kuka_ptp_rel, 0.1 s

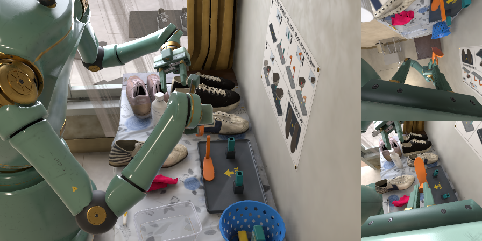R joints 63 27 -36 113 103 -99 -7, 554 -40 268, 10 70 -71, 99 1 16, 10. L joints 21 24 9 117 130 -104 125, 477 169 239, 14 -95 -27, 91 1 41, 55. Torso joints 88. Base. Camera 587 -969 1028, -6 77 -63, 100 8 0

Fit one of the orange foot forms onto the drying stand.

R: PTP_REL {A1 -7.16, A2 -0.13, A3 4.20, A4 2.00, A5 -0.41, A6 4.03, A7 -9.11}
R: GRIP(0.4)
L: PTP_REL {A1 0.49, A2 -1.62, A3 -1.26, A4 0.14, A5 -2.13, A6 0.27, A7 0.21}
